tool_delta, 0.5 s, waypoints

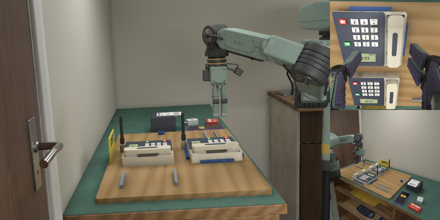R 163 260 1375, -1 100 0, 3 1 -100, 80. Base. Camera 436, -1 18 98, 100 5 0

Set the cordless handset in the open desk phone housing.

R524457481500501500500
